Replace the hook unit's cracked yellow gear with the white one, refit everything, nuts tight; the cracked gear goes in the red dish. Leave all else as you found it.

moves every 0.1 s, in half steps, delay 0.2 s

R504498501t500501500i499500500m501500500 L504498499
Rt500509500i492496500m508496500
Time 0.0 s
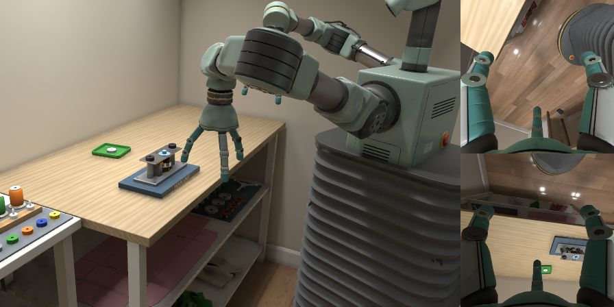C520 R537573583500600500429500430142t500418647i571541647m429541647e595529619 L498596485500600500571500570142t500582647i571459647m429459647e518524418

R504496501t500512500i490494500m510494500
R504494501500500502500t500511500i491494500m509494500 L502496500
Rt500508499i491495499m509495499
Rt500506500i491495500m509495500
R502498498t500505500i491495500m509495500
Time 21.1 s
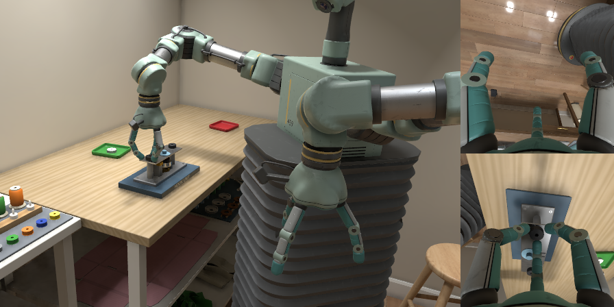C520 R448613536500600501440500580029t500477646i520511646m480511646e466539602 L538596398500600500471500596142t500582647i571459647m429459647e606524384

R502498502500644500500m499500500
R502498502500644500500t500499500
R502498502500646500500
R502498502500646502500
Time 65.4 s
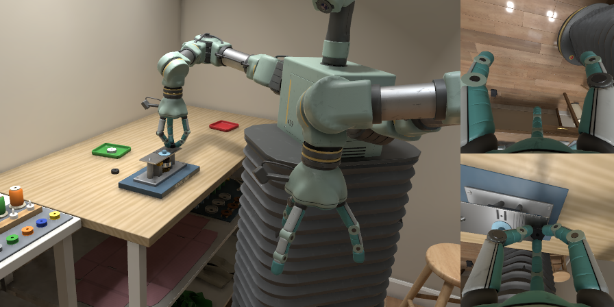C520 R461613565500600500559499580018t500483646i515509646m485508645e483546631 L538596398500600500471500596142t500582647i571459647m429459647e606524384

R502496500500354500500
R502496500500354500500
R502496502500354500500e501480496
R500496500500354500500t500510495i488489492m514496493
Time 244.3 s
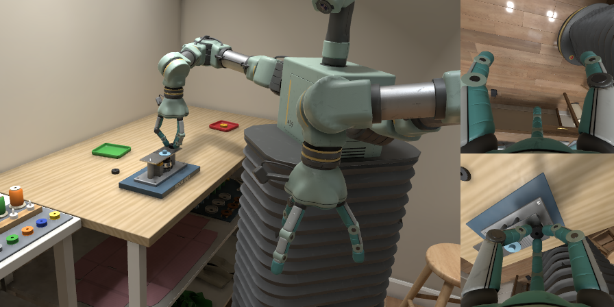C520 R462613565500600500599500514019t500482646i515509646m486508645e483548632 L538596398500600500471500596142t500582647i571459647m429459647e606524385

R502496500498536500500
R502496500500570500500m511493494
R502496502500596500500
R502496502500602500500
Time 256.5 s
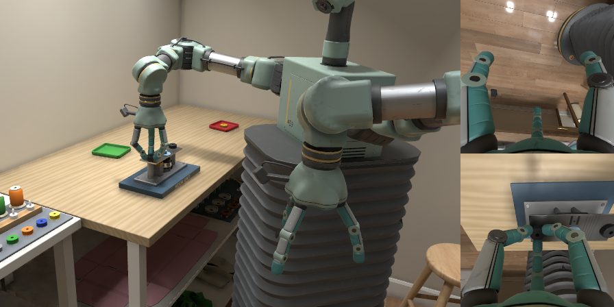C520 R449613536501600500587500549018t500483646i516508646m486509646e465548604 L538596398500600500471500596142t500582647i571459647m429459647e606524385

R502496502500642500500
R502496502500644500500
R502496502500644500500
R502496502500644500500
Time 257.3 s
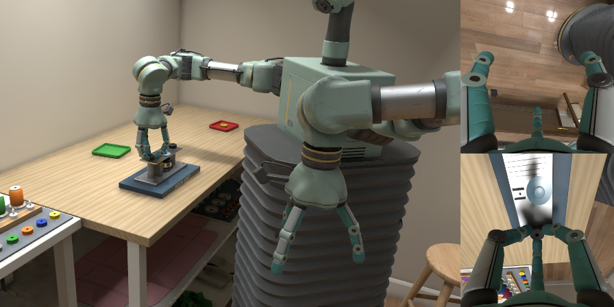C520 R449613536500600500542500409018t500483646i516508646m486509646e465558605 L538596398500600500471500596142t500582647i571459647m429459647e606524385

R502496502500602500500
R502494502500560500500t500509495i490493494m509491494
R502494502500528500500t500503498i496498498m503497498
R502496502500506500500t500499500i501500500m499500500
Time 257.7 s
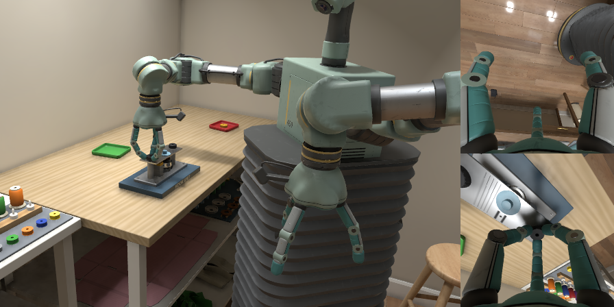C520 R449613536500600500473500404018t500483646i516508646m485509646e465562604 L538596398500600500471500596142t500582647i571459647m429459647e606524385

R502496502500460500500t500498500i502501500m498501500
R502496502500412500500t500497500i503502500m497502500
R502496502500374500500t500496500i503502500m497502500
R502498502500360500500
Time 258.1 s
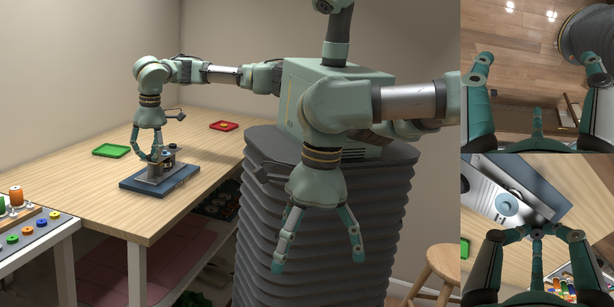C520 R449612536500600500477500403023t500480646i518509646m484509646e465562604 L538596398500600500471500596142t500582647i571459647m429459647e606524385

R502498502500356500500i502501500m498501500
R502498502500356500500t500499500i501501500m498501500
R502498502500354500500t500499500i501501500
R502498502498354500500
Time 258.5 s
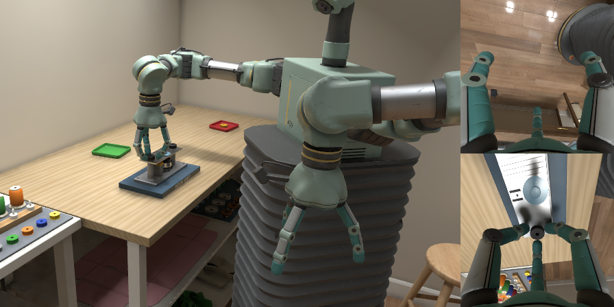C520 R449612536500600500553500415029t500477646i520511646m481511646e465557604 L538596398500600500471500596142t500582647i571459647m429459647e606524385

R502498502498354500500
R502498502500356500500m499500500
R502498502500356500500
R502498502500356500500
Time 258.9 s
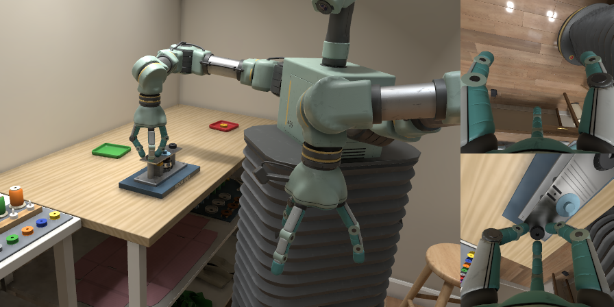C520 R449612536501600500599499483031t500476646i521512647m480512646e465552604 L538596398500600500471500596142t500582647i571459647m429459647e606524385

R502498502500356500500
R502496502500356500500
R502498502500354500500
R502496502498354500500
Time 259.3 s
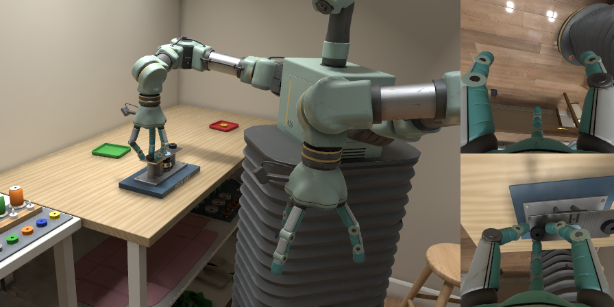C520 R449612536500600500579499561032t500476646i521512647m479512646e465547604 L538596398500600500471500596142t500582647i571459647m429459647e606524385

R502498502498354500500
R502498502500356500500
R502498502500356500500
R502498502500356500500
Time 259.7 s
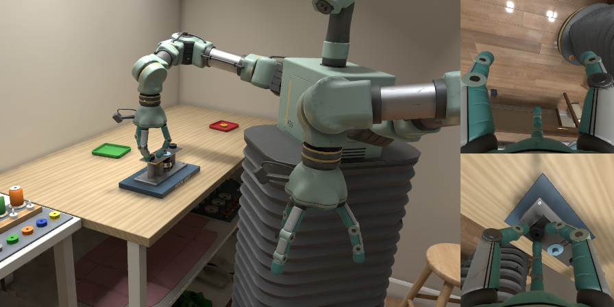C520 R449612536500600500507500600032t500476646i521512647m479512646e466543604 L538596398500600500471500596142t500582647i571459647m429459647e606524385

R502498502500354500500
R502498502500354500500
R502498502500354500500
R502498502500356500500
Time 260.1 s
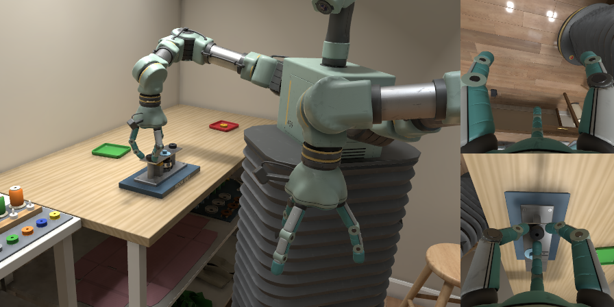C520 R449612536500600501430500572032t500476646i521512647m479512646e466540603 L538596398500600500471500596142t500582647i571459647m429459647e606524385

R502496502500356500500
R502498502500362500500t500503500i496498500m503499500
R500496502500394500500t500511500i490494500m510495500
R502498502500434500500t500511500i490494500
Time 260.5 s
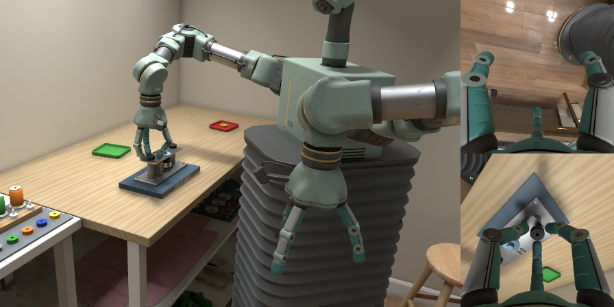C520 R449612536500600500400500497032t500476646i521512647m479512646e466537602 L538596398500600500471500596142t500582647i571459647m429459647e606524385

R502498500500470500500t500510500i493496500m509494500
Rt500503497i495497496m504498497
Rt500507495i489492492m511494493
R500500502t500511492i485489489m516491489
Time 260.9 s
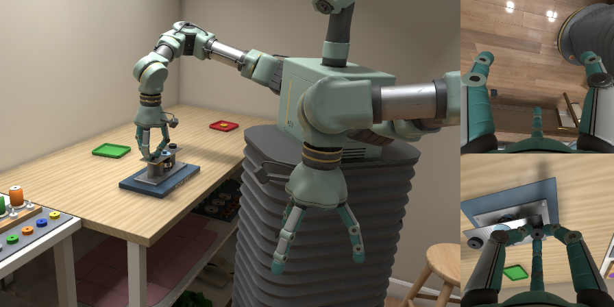C520 R449612536499600500409500459020t500483648i515510648m484509648e467535602 L538596398500600500471500596142t500582647i571459647m429459647e606524385

Ri486490491m515492491
hold
R502496502500526500500i487491492
R502496502498570500500
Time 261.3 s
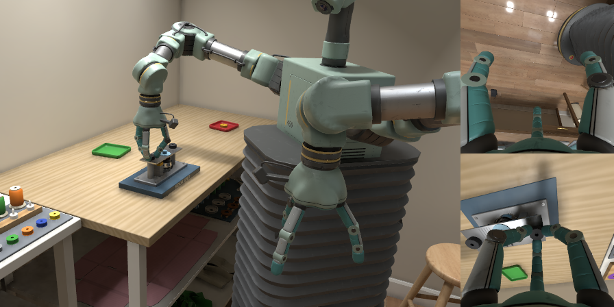C520 R449612536500600500409500458018t500482646i514509646m485508646e467535601 L538596398500600500471500596142t500582647i571459647m429459647e606524385

R502496502498612500500
R502496502498636500500
R502496502500642500500
R502496500500644500500
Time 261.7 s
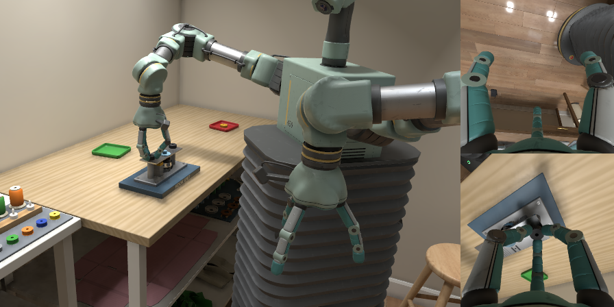C520 R449612536500600500400500498018t500482646i514508646m485509646e466536602 L538596398500600500471500596142t500582647i571459647m429459647e606524385

R502496500500644500500e496512499
R502496500500646500500
R502496500500646500500
R502496500500646500500
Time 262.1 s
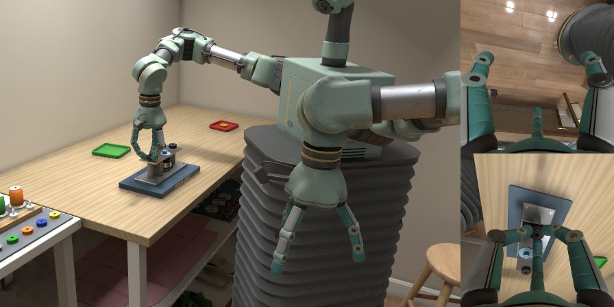C520 R449613536500600500431500572018t500482646i515508646m485509646e466539603 L538595398500600500471500596142t500582647i571459647m429459647e606524385

R502496500500644500500t500511495i487490492m512491492
R502496500500644502500
R500496500500644502500
R500496500500646502500
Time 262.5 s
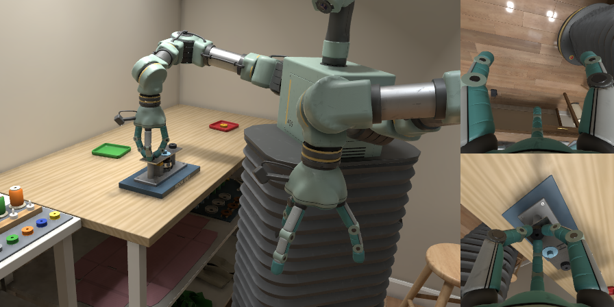C520 R449613536501600500507500600018t500483646i515508646m485509646e466542603 L538596398500600500471500596142t500582647i571459647m429459647e606524385

R500496500500646500500
R500496500500646500500
R500496500500644500500
R500496502500644500500
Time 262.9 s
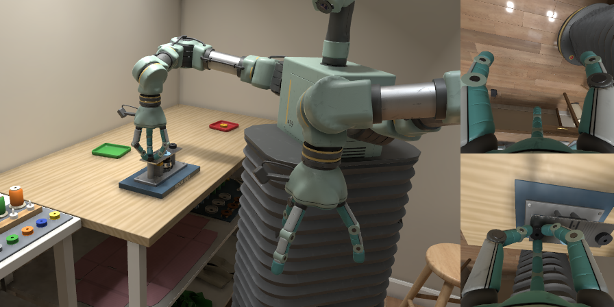C520 R449613536500600500579499561018t500482646i515508646m485509645e465546604 L538596398500600500471500596142t500582647i571459647m429459647e606524385

R500496502500644502500
R500496502500646502500
R500496502500646502500i486491492m512490493
R500496502500646500500
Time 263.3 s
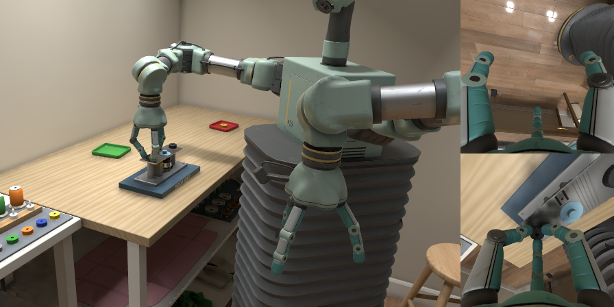C520 R449613536500600500598500483018t500483646i515508646m485509645e465551604 L538596398500600500471500596142t500582647i571459647m429459647e606524385

R500496502500646500500
R500498502500646500500
R502498502500644502500
R502498502500644502500
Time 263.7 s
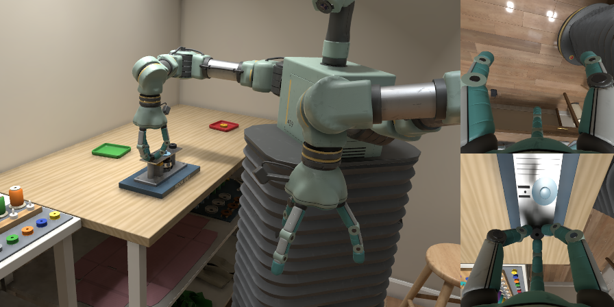C520 R449613536500600500552500415018t500482646i515508646m485509645e465556604 L538596398500600500471500596142t500582647i571459647m429459647e606524385

R502498502500622500500
R502496502500582500500
R502496502500542500500t500506498i492496497m506495497
R502496502500518500500t500501500i499500500m501500500
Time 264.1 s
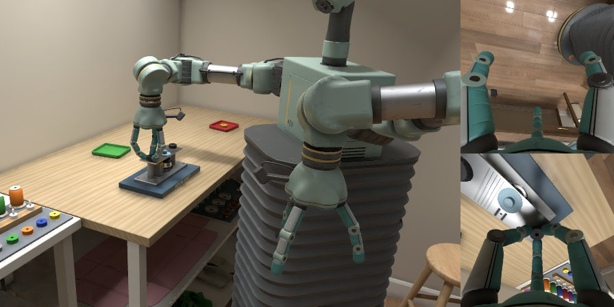C520 R449613536500600500478500403018t500482646i515508646m485509645e465562604 L538596398500600500471500596142t500582647i571459647m429459647e606524385

R502498502500484500500t500499500i501501500m499501500
R502498502500436500500t500497500i502501500m498501500
R502498502500390500500t500496499i503502499m497501499
R502498502500364500500
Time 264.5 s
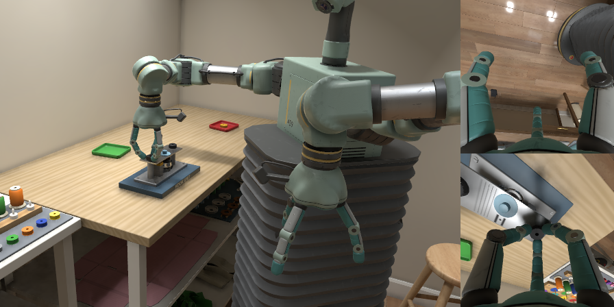C520 R449613536500600500471500404022t500481646i516509647m484510646e465563604 L538596398500600500471500596142t500582647i571459647m429459647e606524385

R502498502498356500500t500499500i502501500m498501500
R502498502498356500500t500499500i503501500m498501500
R502498502500356500500t500499501i502501501m498501501
R502496502500356500500i502501500m498501501
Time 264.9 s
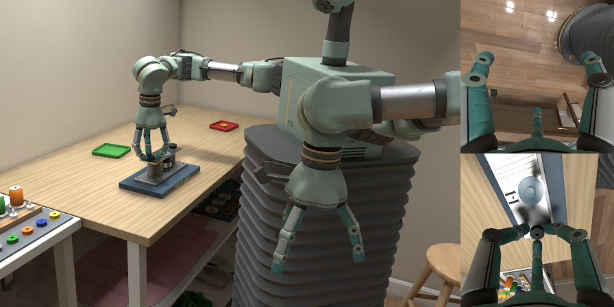C520 R449613536500600500544500410027t500477646i519510646m482511645e465558604 L538596398500600500471500596142t500582647i571459647m429459647e606524385

R502498502500356500500t500499501i501501500m498501501
R502498502500356500500t500499500
R502498502500354500500i500501500
R502496502500354500500
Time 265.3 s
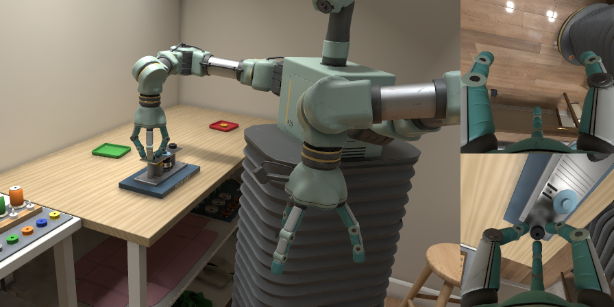C520 R449613536500600500596500472031t500476647i521511646m480512646e465553604 L538596398500600500471500596142t500582647i571459647m429459647e606524385

R502498502500354500500
R502498502500356500500
R502498502500356500500
R502496502500356500500
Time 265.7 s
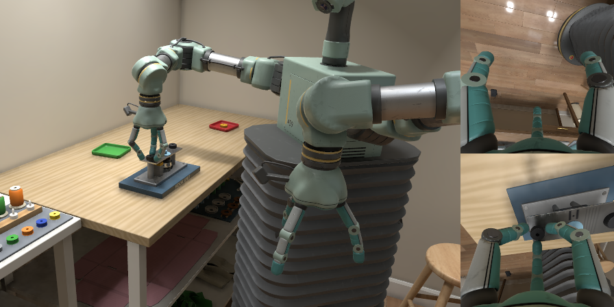C520 R449613536500600500585499553032t500476646i521512646m479512646e465548604 L538596398500600500471500596142t500582647i571459647m429459647e606524385

R502496502498354500500
R502498502498354500500
R502498502500354500500
R502498502500356500500
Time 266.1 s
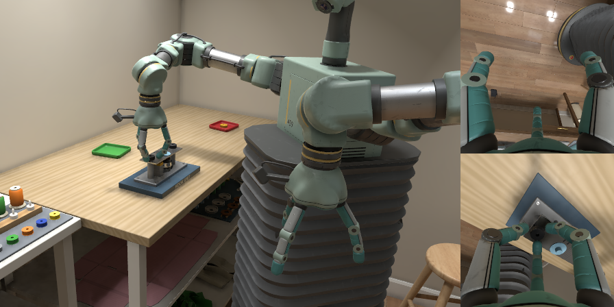C520 R449613536500600500517500599032t500476646i521512646m479512646e465544603 L538596398500600500471500596142t500582647i571459647m429459647e606524385

R502498502500356500500
R502498502500356500500
R500498502500354500500
R502496502500354500500
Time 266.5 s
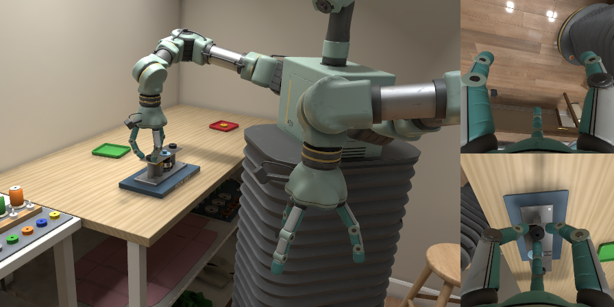C520 R449613536500600500438500579032t500476646i521512646m479512646e466541603 L538596398500600500471500596142t500582647i571459647m429459647e606524385

R502498502500356500500
R502498502500356500500
R502498502500376500500t500508500i493496500m507496500
R502498502500414500500t500512500i490494500m510494500
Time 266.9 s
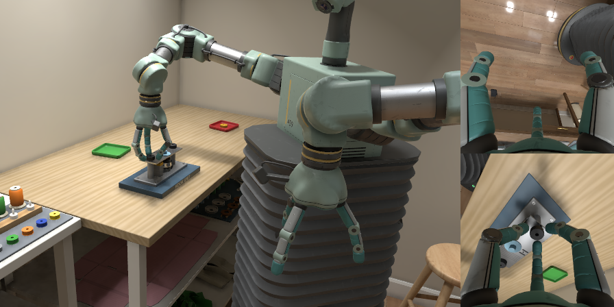C520 R449613536500600500400500507032t500476646i521512646m479512646e466537602 L538596398500600500471500596142t500582647i571459647m429459647e606524385

R502498502500454500500t500512500i490494500m510494500
Rt500501499i499499499m501499499
Rt500504496i494496495m508496494
R500500502t500509493i488492491m514493490
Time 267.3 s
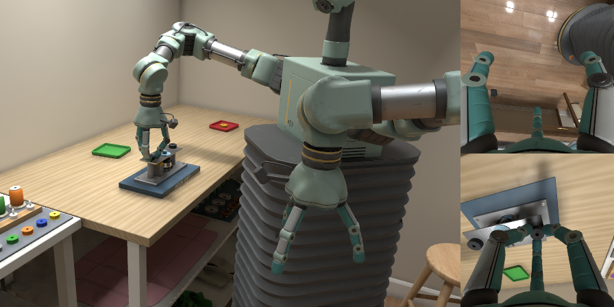C520 R449612536499600500409500459020t500482648i515509648m484509648e467535602 L538596398500600500471500596142t500582647i571459647m429459647e606524385

Rt500508495i491494494m511495493
Rm510496495
Rt500507497i492495496
hold
R502494500
hold
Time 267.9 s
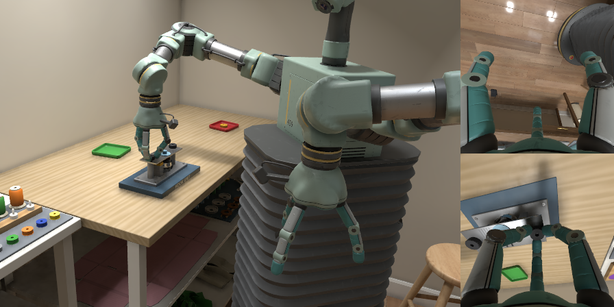C520 R449613536500600500409500459019t500482646i515509646m485508646e466535601 L538596398500600500471500596142t500582647i571459647m429459647e606524385

hold
R502494502500546500500e500498500
R502494502500592500500
R502494500500630500500t500508497i491494495m510495495
R502494500500642500500t500509496i489493494m511493494
R502494500500644502500t500508497i490495495m509494495
